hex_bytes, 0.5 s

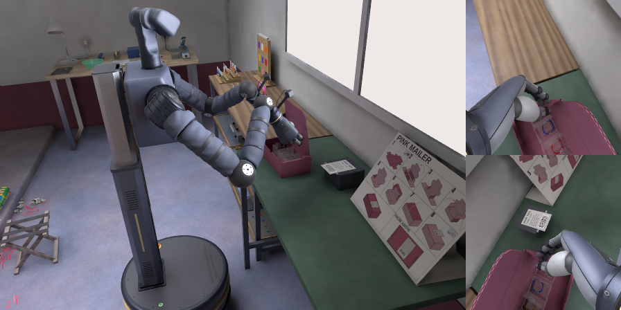R 232 650 1332, 46 64 61, 41 46 -79, 5, tips 16 38 125, 24 57 127, 6 59 126, -10 42 56, -22 42 51. L 178 652 1533, 70 65 -31, 2 -45 -89, 3, tips 15 -37 125, 26 -54 127, 6 -58 125, -11 -42 56, -22 -42 51. Base. Camera 1601, -3 47 88, 100 6 0

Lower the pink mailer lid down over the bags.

6EA8197EE84A9EB6B6FFF7E87FC7F98008008008008008008068147F78008008006ED8047E77DF9EF8DBFFF8127FE7FB8048197F7800800800800800800800800800800800800
